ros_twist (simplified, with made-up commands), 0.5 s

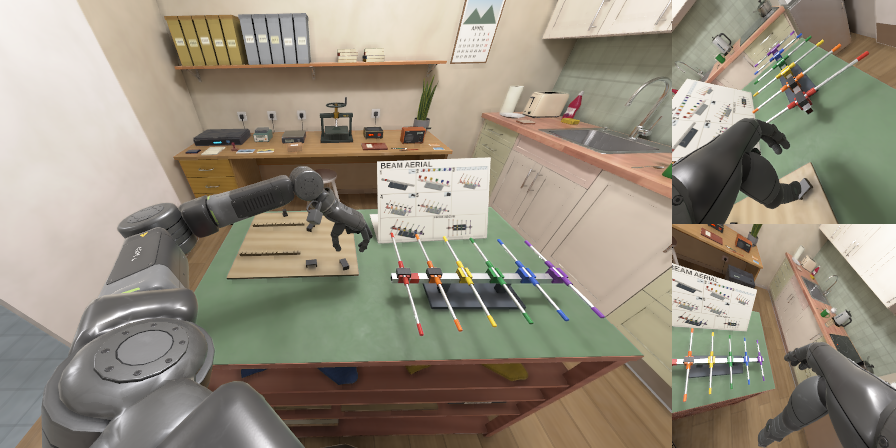R 444 -129 519, 0 0 -100, 100 0 0, 96, tips 15 -12 123, 21 106 124, 4 106 125, -13 107 122, -28 104 102. L 455 314 125, 0 0 -100, -67 74 0, 48, tips 15 -15 124, 24 -78 125, 6 -78 125, -10 -41 65, -22 -39 59. Base. Head 38 36. Camera 74 56 556, 62 50 -61, 62 -79 -2

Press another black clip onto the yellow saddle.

right_twist: {linear: {x: -0.001, y: 0.000, z: 0.000}, angular: {x: 0.00, y: 0.00, z: 0.00}}
right_gripper: {position: 0.096}
right_thumb: {thumb_x: 0.000, thumb_y: 0.000, thumb_z: 0.000}
right_index: {index_x: 0.000, index_y: 0.000, index_z: 0.000}
right_middle: {middle_x: 0.000, middle_y: 0.000, middle_z: 0.000}
right_ring: {ring_x: 0.000, ring_y: 0.000, ring_z: 0.000}
right_little: {little_x: 0.000, little_y: 0.000, little_z: 0.000}
left_twist: {linear: {x: -0.072, y: 0.187, z: -0.060}, angular: {x: 0.01, y: 0.00, z: 0.10}}
left_gripper: {position: 0.048}
left_thumb: {thumb_x: 0.000, thumb_y: 0.000, thumb_z: 0.000}
left_index: {index_x: 0.000, index_y: 0.000, index_z: 0.000}
left_middle: {middle_x: 0.000, middle_y: 0.000, middle_z: 0.000}
left_ring: {ring_x: 0.000, ring_y: 0.000, ring_z: 0.000}
left_little: {little_x: 0.000, little_y: 0.000, little_z: 0.000}
cmd_vel: {linear: {x: 0.000, y: 0.000}, angular: {z: 0.000}}
head: {pan: 0.00, tilt: 0.00}
